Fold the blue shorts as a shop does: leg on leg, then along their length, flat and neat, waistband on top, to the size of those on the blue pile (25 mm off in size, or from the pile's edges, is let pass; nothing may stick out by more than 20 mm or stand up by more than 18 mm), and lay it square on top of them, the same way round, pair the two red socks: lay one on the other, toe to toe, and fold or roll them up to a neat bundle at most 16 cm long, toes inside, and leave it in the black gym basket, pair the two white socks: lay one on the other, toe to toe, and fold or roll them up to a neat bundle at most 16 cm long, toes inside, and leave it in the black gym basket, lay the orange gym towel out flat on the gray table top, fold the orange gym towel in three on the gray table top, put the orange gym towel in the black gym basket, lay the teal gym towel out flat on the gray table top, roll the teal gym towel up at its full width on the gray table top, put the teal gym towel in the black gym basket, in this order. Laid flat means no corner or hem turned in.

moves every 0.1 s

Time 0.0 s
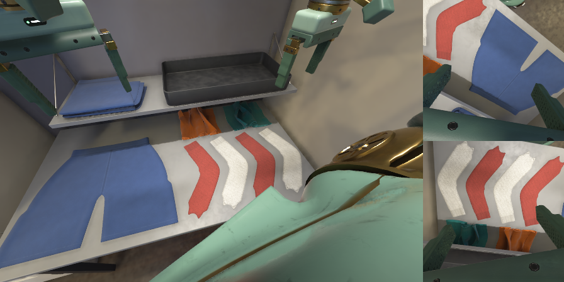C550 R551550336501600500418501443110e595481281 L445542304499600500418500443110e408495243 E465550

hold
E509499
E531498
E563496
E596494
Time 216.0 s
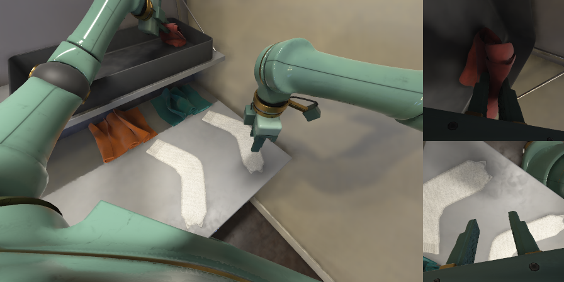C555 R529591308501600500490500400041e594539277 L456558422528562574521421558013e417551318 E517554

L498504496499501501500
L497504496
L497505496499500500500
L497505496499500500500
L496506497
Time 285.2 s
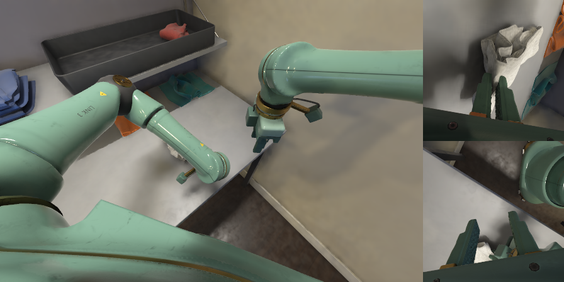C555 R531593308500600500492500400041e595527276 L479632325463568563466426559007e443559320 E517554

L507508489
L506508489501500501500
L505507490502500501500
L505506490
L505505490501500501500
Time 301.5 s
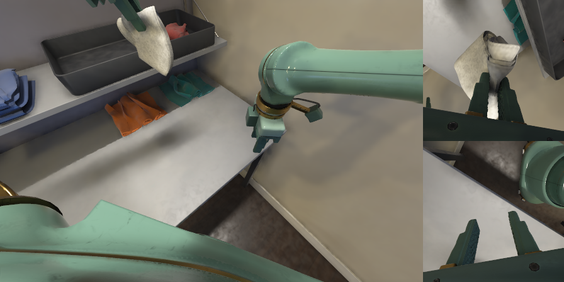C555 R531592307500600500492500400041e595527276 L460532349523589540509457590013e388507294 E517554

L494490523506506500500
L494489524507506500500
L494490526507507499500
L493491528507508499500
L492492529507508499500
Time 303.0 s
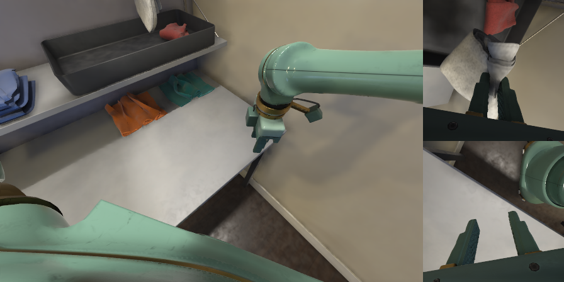C555 R531593308500600500492500400041e595527276 L445526403546570555539428558012e399516308 E517554

L489509535506505500500
L493510530506504500500
L498511524506504500500
L502512517505503499500
L505514513504501498500
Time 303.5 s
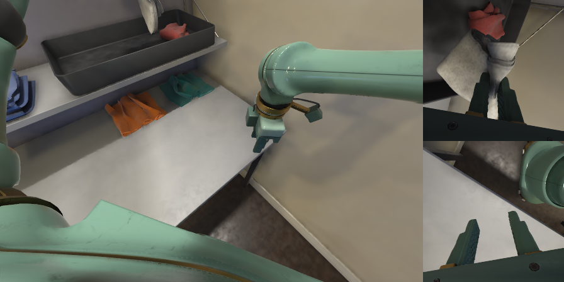C555 R531593308500600500492500400041e594527276 L443533416551564557542423548012e412520316 E517554

L506518510503500498500
L506521508503500498500
L506522507
L506522505502500498500
L506520503502500498500
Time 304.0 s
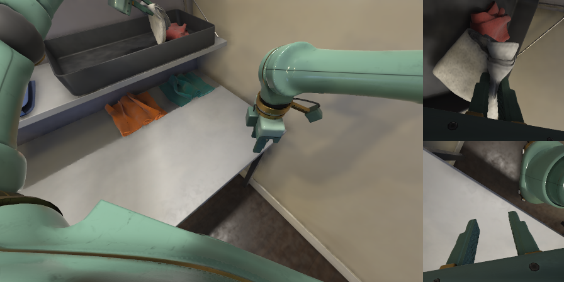C555 R531593307500600500492500400041e594527276 L446545421553560560539420545012e413527317 E517554

L505517502502500499500
L503510500
hold
hold
hold
L500499500
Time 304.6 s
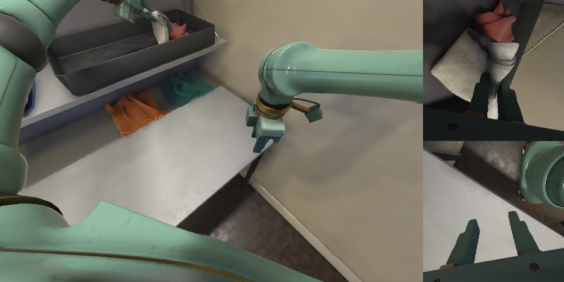C555 R531593308500600500492500400041e595527276 L447549421553559560539419544012e411530317 E517554

hold
hold
hold
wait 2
L499503498
L498508497e492501497
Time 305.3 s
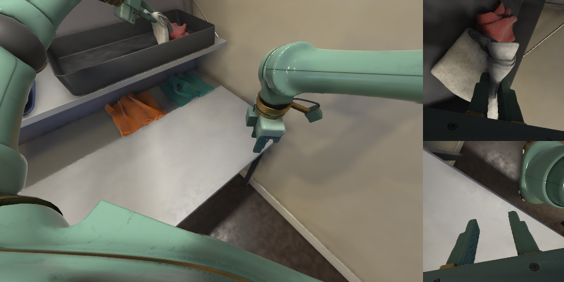C555 R531593308500600500492500400041e594527276 L447550421553559560539419545012e411531317 E517554

L497511496500500501500
L497511495
L496513494499501501500
L495513494499501501500
L493514493498500502500
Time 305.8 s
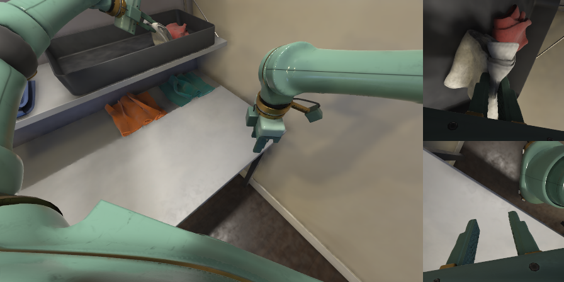C555 R531593307500600500492500400041e595527276 L445557419552561559541421546012e406533315 E517554

L493514491497500502500
L492514489497500502500
L491514488498501502500
L490513488498501502500
L490512488497500503500
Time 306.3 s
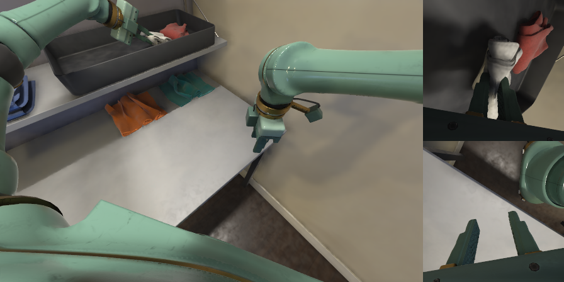C555 R531593308500600500492500400041e595527276 L440565413550566556544425550012e399535311 E517554

L490510488
L491508488498500502500
L491507489
L492506490499501501500
L493505491499501501500
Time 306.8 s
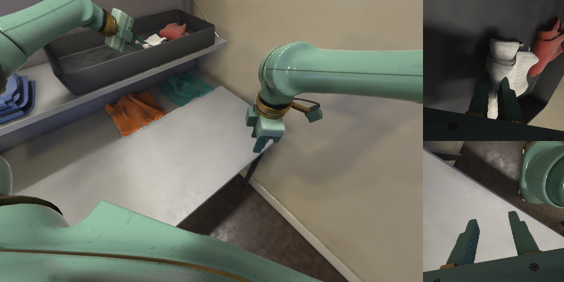C555 R531593307500600500492500400041e595527276 L435570407548569554546428552012e393537307 E517554

L494503493499500501500
L496502495499500501500
hold
hold
hold
hold
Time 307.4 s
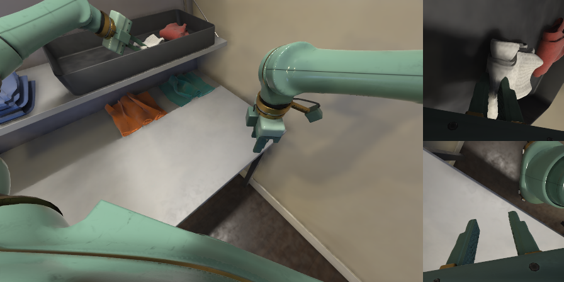C555 R531593308500600500492500400041e595527276 L433571406547570553546429553012e391537306 E517554

L502497501500500500512
L503495503500500500524
L503494503
L503495503
L502496501
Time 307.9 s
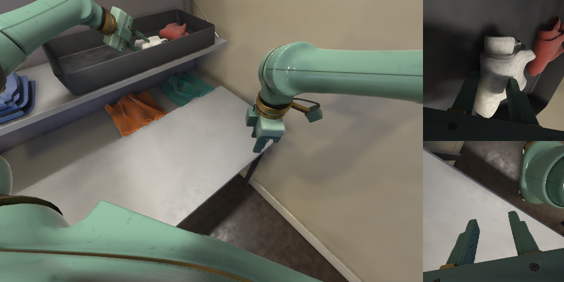C555 R531593308500600500492500400041e595527276 L435569407547570553546429553036e393536307 E517554

hold
L498496497
L495493494e494494496
L493490492
L493489492
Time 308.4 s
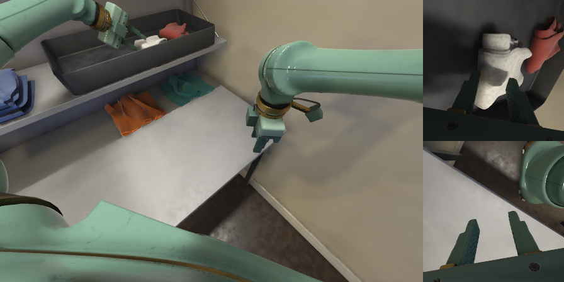C555 R531592307500600500492500400041e595527276 L433565405547570554546429553036e391534305 E517554

L493489492
L493489491
L493489491
L493489492
L496493495
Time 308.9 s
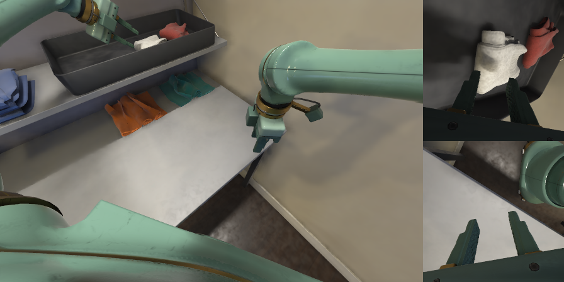C555 R531592307500600500492500400041e595527276 L429560401547570554546429553036e387532302 E517554

hold
hold
hold
L501490498498499501500
L503480498496497501503
L505474497495496501500
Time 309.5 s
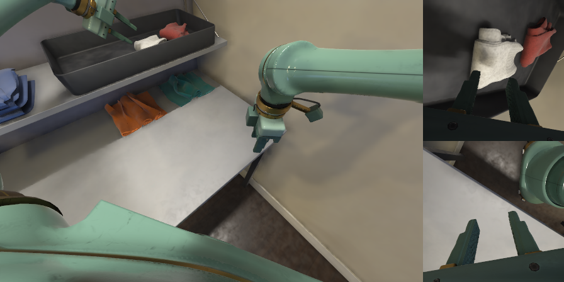C555 R531592307500600500492500400041e595527276 L429555400545572552546431556039e388530302 E517554

L507472496495495501500
L508474496494492500500
L511478496493491500500
L516481497493489499500
L520484499494487499500e513482505
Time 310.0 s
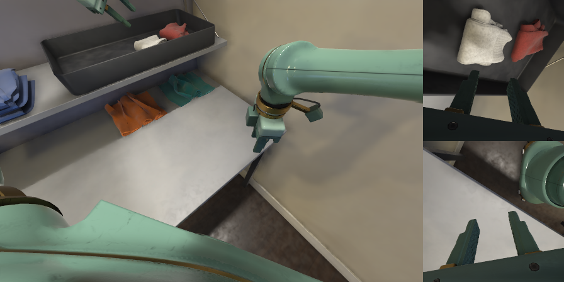C555 R531592307500600500492500400041e595527276 L435543398538578550536438570039e393523305 E517554

L523487500495487499500
L523490501495487499500
L521495501495489499500
L518497501496492499500
L511499501498496499500
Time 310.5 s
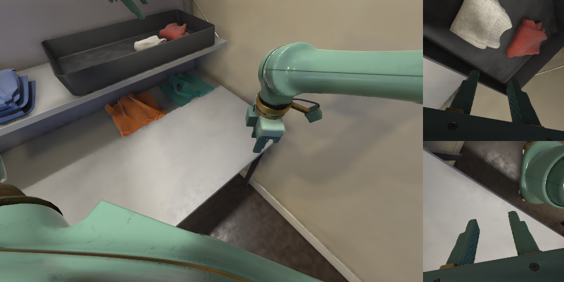C555 R531593308500600500492500400041e594527276 L446539399528582550518445581039e402516309 E517554

L503499500
R499499499
hold
L500500497
L501500486498499501500
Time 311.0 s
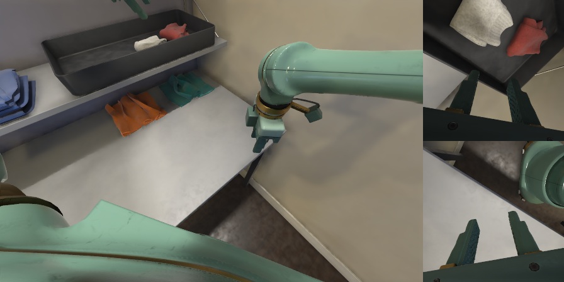C555 R530593307500600500492500400041e594527276 L447539399528582550517445582039e402516309 E517554

L501500475497498502500
L501501466496498502500
L502504461494498503500
L502506458493498503500
L502507455492498503500e484496485
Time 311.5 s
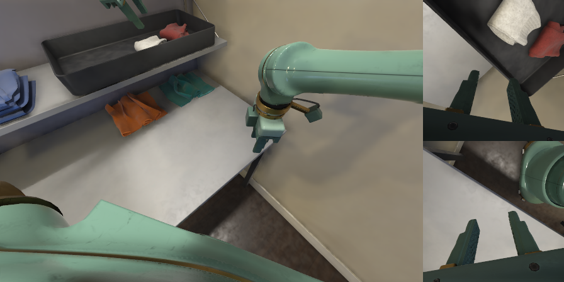C555 R530593307500600500492500400041e594527276 L448541381522587544516452586039e393515303 E517554

L501510453492498504500e485496485
L500512453492498504505e487498487
L500514454490498504500
L499516454490499505514
L499520456490501505500
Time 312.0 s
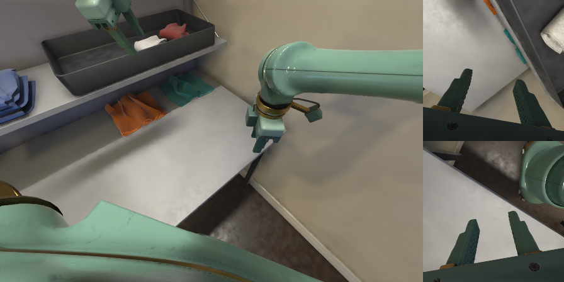C555 R530592307500600500492500400041e594527276 L448548356514594531515467593058e385515296 E517554

L498525458489503505513
L498531460489505505500
L498535463490505505512
L497538467490504505500
L497539470491504505510
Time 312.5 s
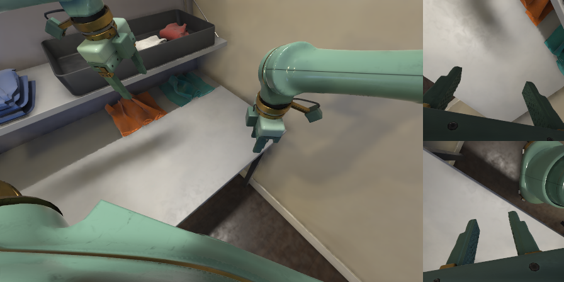C555 R530592307500600500492500400041e594527276 L447565336506599514524485596083e381520293 E517554

L497537474492504504500
L497534478493503503507
L497531482494502503500e500505501
L498526486495502502500
L499514492497502501500
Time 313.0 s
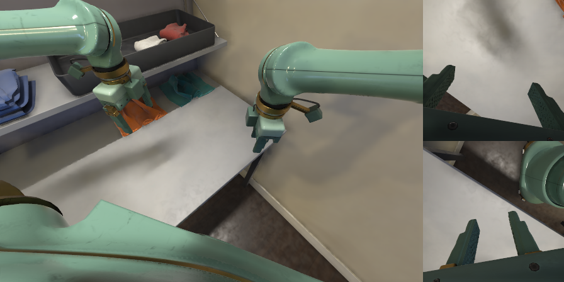C555 R530593307500600500492500400041e594527276 L446584325500600501530499595101e380525293 E517554

hold
hold
hold
B500500502
B500500509
B501499518
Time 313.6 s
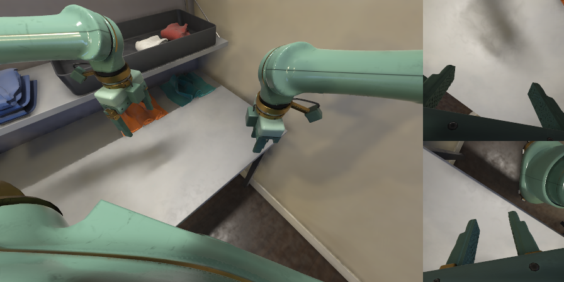C555 R530593307500600500492500400041e594527276 L445585324500600500531500595101e380525293 E517554

B502498527
B503498536
B504498544
B505497551
B505497560
